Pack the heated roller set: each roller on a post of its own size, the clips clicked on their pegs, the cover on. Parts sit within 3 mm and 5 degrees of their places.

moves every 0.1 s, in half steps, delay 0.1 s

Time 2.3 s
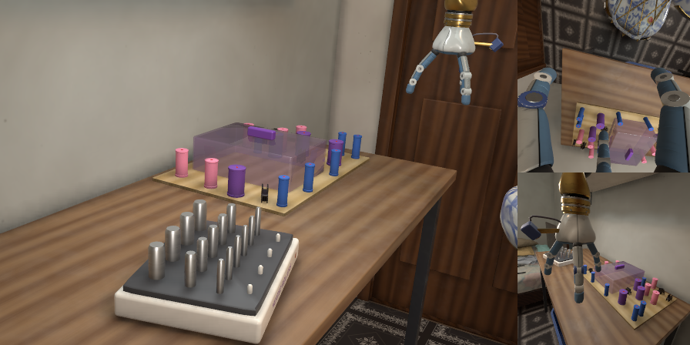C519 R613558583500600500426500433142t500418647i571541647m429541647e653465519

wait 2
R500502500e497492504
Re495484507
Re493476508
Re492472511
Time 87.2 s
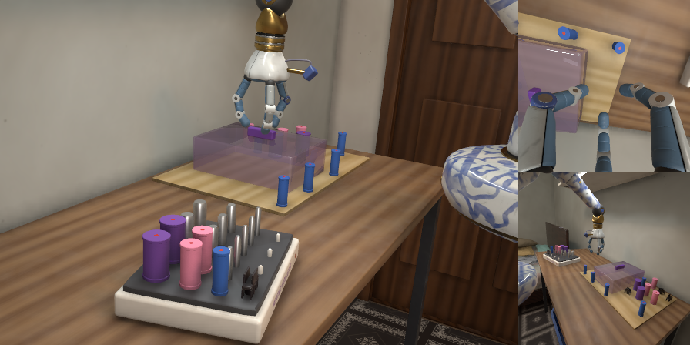C519 R506572542497600501424498435052t500466646i530517646m471517647e576472518

R502510614501476497500
R501516612502478499500e486544556
R501524600500478500500
R503530586501478497500
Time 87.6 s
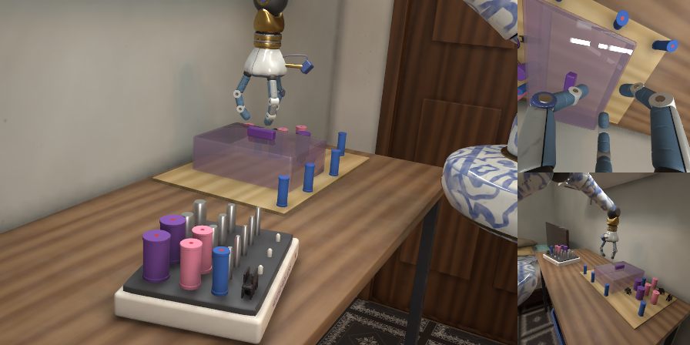C519 R507574568499600500438500422052t500466646i530517646m471517647e574480531

R501530564501482497500
R500524541500486500500
R499512519501492502500
R499504507
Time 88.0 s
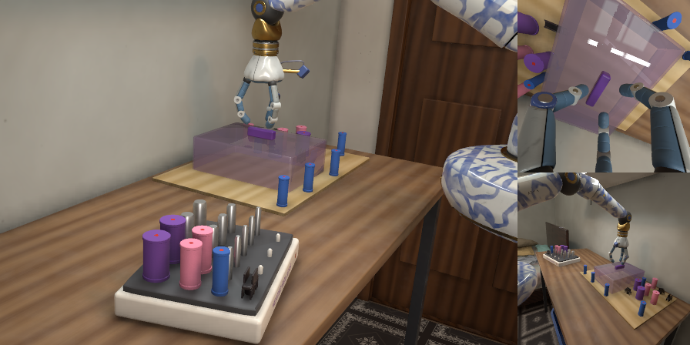C519 R507580582501600500449500414052t500466646i530517646m471517647e572490541

hold
hold
hold
hold
R499516498t500502500i498499500m503498500
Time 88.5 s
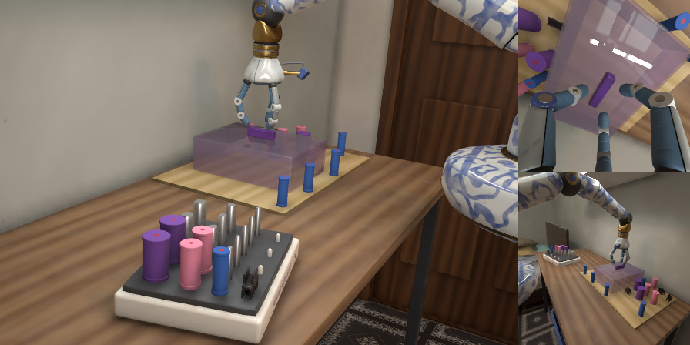C519 R507581583500600500450500414052t500466646i530517646m471517647e572490541

R500532500500502500500t500508500i493496500m508496500
R500534500t500511500i490494500m511494500
R500524500t500511500i490494500m511494500
Rt500510500i490494500m505497500
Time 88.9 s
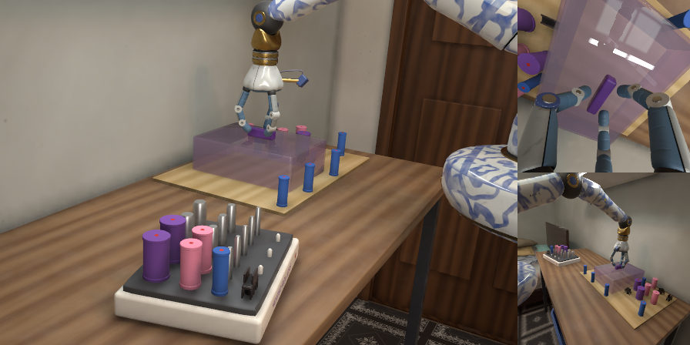C519 R507585583500600500449500414044t500471646i527515646m475515647e571493541

R500504500t500504500i496498500m505497499
Rt500499500i496498500
Rt500504498i496497497m507496497
Rt500509496i490494495m511493495
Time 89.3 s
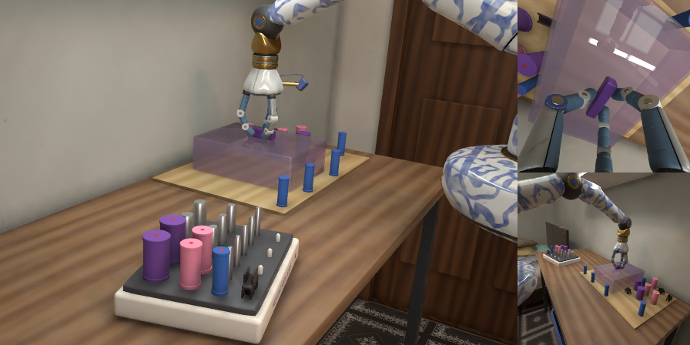C519 R507587583500600500449500414026t500479647i518511647m483511647e571493542

Rt500513494i488492492m514491492
Ri490492494m510492494
Rt500513494i493492496m507491495
Ri495492497m505491496
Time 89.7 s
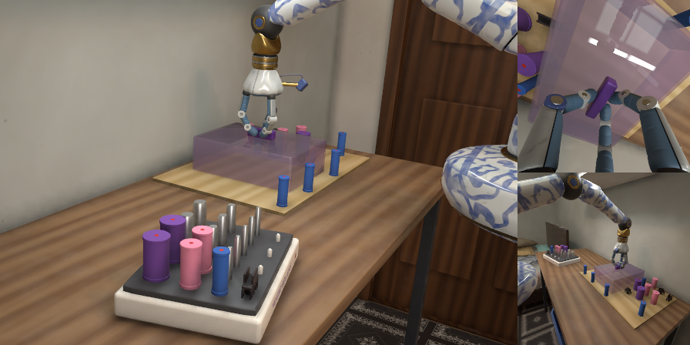C519 R507587583500600500449500414016t500480646i511509644m490509644e570493542

Rt500512495i496491497
Rm504490496
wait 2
Ri497491497m504490497
R501498502
Ri498490497m503489497
R502498503
R501498502
hold
Rt500514494i498491497m501489496
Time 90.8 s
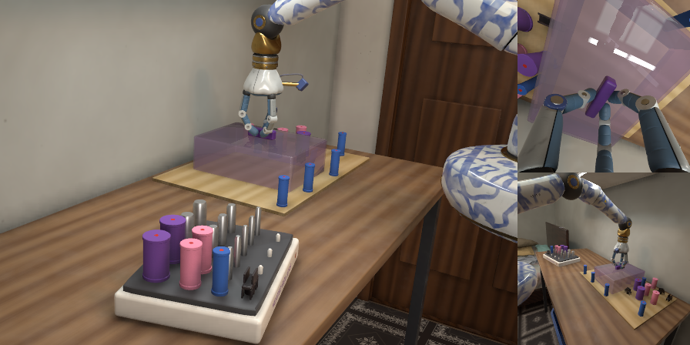C519 R507587583500600500449500414016t500479646i512508644m490508645e571493542

R500494500
R500486500
R496480497i499491498m501489497
R488480491t500513494i491494495m510493494
R478484485
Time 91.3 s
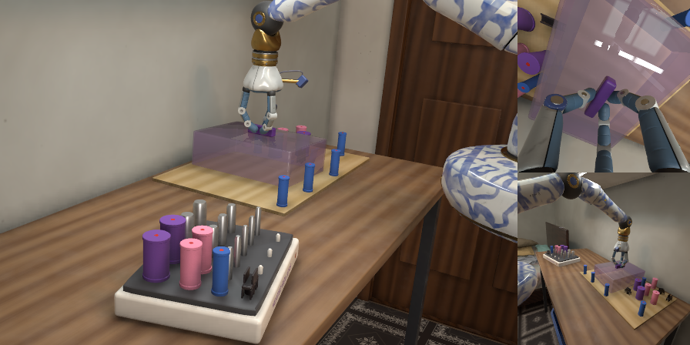C519 R507585583500600500449500414016t500478647i512507644m489507645e571493542

R468490479
R467498477i495494496m507493495
R473506481
R484512488
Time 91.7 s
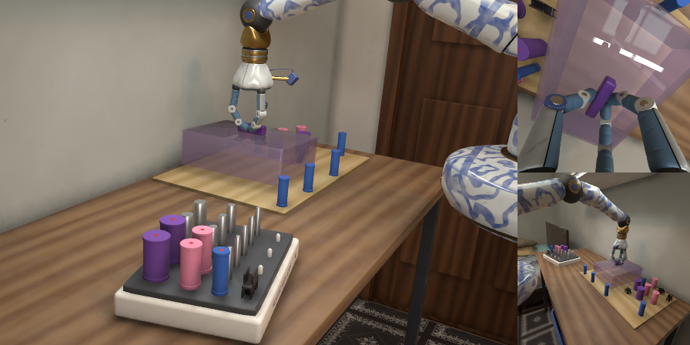C519 R500584579500600500449500414013t500479647i509508643m492508644e568496540

R493512495
R497510499
R500506500
R500502500
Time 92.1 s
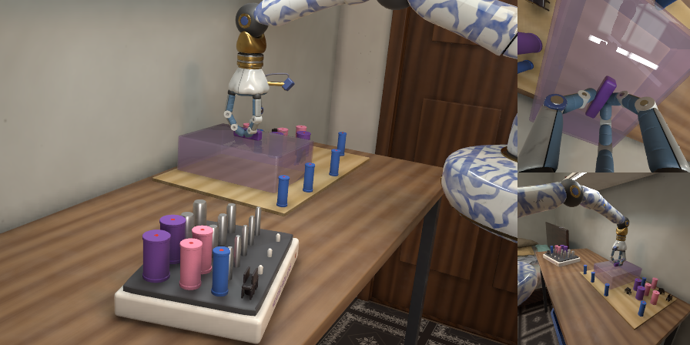C519 R499587578500600500449500414013t500479646i509508643m492508644e567499539

R502500499
Ri495493496m505491495
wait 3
R500500500t500510496i496495497m504494497
Rt500503499i499498499m501498499
R500498500t500499500i501500500m499500500
Rt500499500i501500500m499500500
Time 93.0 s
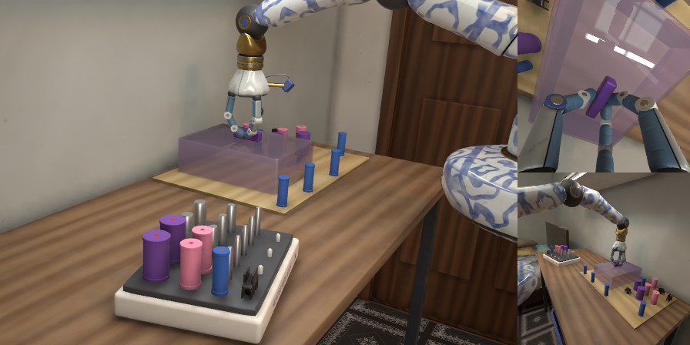C519 R499587578500600500449500414015t500478647i509509643m492509644e566499539

Rt500498500i502501500m498501500
Rt500498500i502501500m497501500
Rt500494500i508503501m492503501
Rt500489500i515506502m483507502
Rt500489500i517507502m482507502
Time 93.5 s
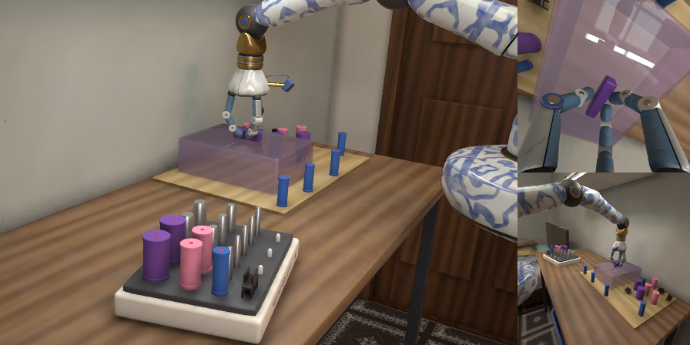C519 R499587578500600500449500414024t500474647i514511644m487511644e566499539

Rt500493500i513506502m486505502
Ri508503501
Rm496501501
hold
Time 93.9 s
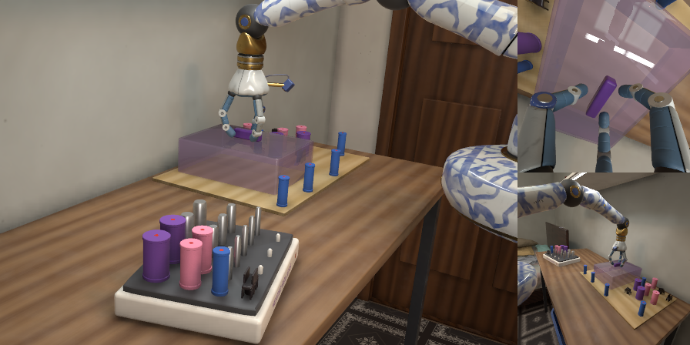C519 R499587578500600500449500414052t500465647i529517646m472517646e566499539

R501498502
hold
R500496500
R500492500
R502484499
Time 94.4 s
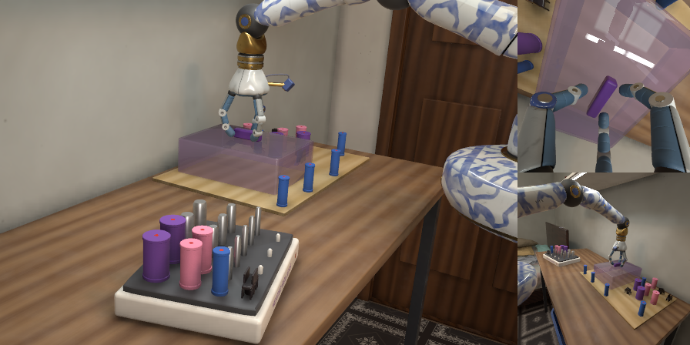C519 R499587578500600500449500414053t500465647i530517646m470517647e567499539

R503474501500502500500
R506460510499514503500
R513452523498526505500
R519460533497534506500
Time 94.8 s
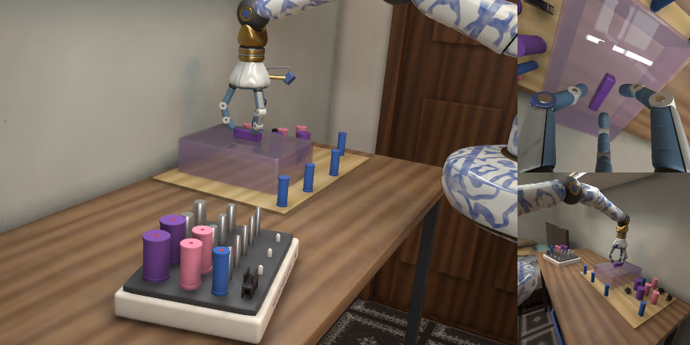C519 R499582579499600500446500416053t500465647i530517646m470517647e568496539

R522476538495536507500
R526492545495536507500
R529500551496534509500
R529506552495534507500
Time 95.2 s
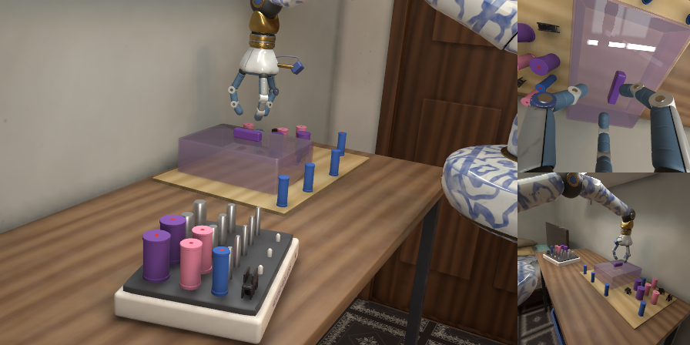C519 R504576587494600499427495432053t500465647i530517646m470517647e572492543

R529512555495534507500
R528516553495534507500
R529518551495534507500
R529520551494534506500
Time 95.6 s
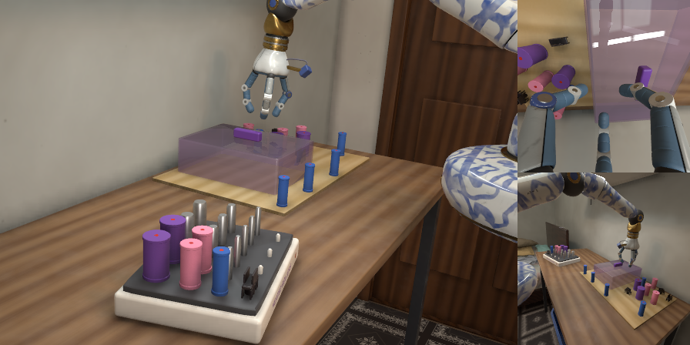C519 R509578598488599497413488453053t500465647i530517646m470517647e576491548

R527520551492534507500
R527522551492534507500
R527524547492534507500
R524526542492534507500
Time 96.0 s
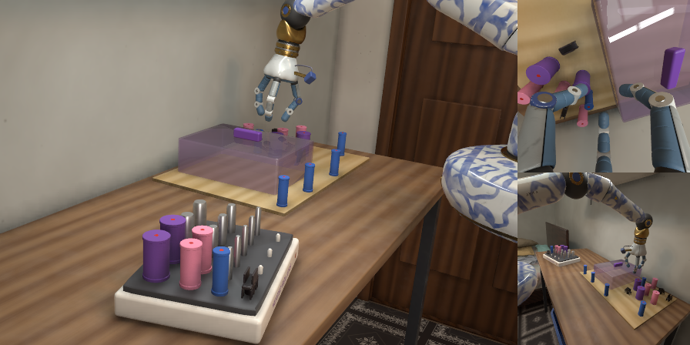C519 R515583608483598496404482477053t500465647i530517646m470517647e579494555

R518526536492534507500
R513524523494528506500e501512511
R506520510496520505500
R501512502
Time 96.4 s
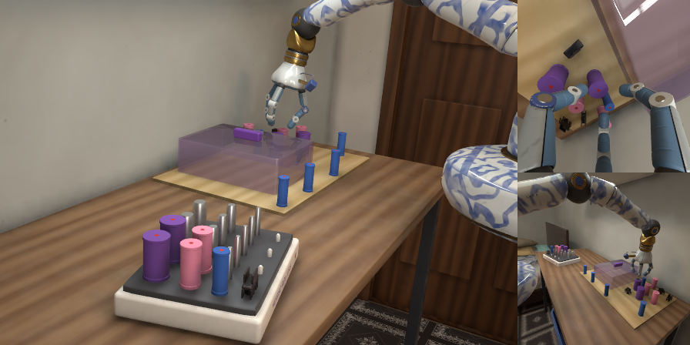C519 R519588615478597495403478500053t500465647i530517646m470517647e581498559

R501504502
R500500500500500500500
hold
hold
hold
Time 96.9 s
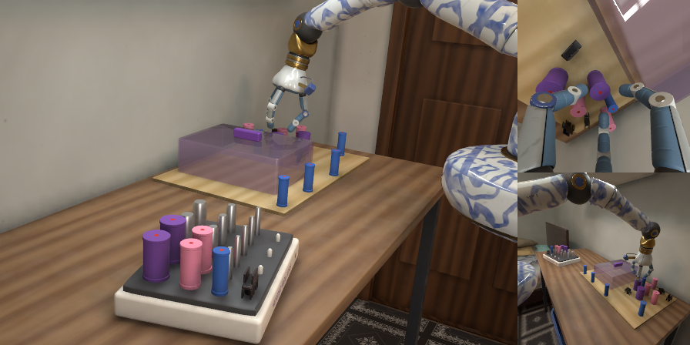C519 R519590616476597495403477505053t500465647i530517646m470517647e581498559

R501522502t500505500i497498501m505497500
R499546503
R499548503t500505500i496498501
R498534501t500505500i495497500m505497500
